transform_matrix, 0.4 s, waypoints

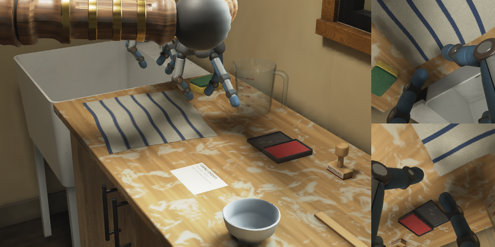R 698 -47 1035, -1 0 -100, 99 14 -1, 38, tips 0 -32 179, 145 0 158, 0 26 179, -146 0 158. L 701 258 1027, -2 0 -100, -99 -12 2, 35, tips 0 30 179, 146 0 158, 0 -25 179, -143 0 160. Camera -23 -1371 1635, 41 81 -42, 89 -46 -1
right matrix: -0.138 0.990 -0.006 0.698 0.990 0.138 -0.003 -0.047 -0.003 -0.007 -1.000 1.035; gripper: 0.038; thumb: 0.000 -0.032 0.179; index: 0.145 0.000 0.158; middle: 0.000 0.026 0.179; ring: -0.146 0.000 0.158
left matrix: 0.120 -0.993 -0.017 0.701 -0.993 -0.120 0.004 0.258 -0.006 0.016 -1.000 1.027; gripper: 0.035; thumb: 0.000 0.030 0.179; index: 0.146 0.000 0.158; middle: 0.000 -0.025 0.179; ring: -0.143 0.000 0.160

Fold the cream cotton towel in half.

right matrix: -0.009 1.000 0.001 0.695 1.000 0.009 0.000 -0.023 0.000 0.001 -1.000 0.999; gripper: 0.030; thumb: 0.000 -0.024 0.179; index: 0.146 0.000 0.157; middle: 0.000 0.024 0.179; ring: -0.146 0.000 0.157
left matrix: 0.007 -1.000 -0.008 0.732 -1.000 -0.007 -0.002 0.240 0.002 0.008 -1.000 0.998; gripper: 0.027; thumb: 0.000 0.026 0.177; index: 0.145 0.000 0.158; middle: 0.000 -0.019 0.176; ring: -0.146 0.000 0.158
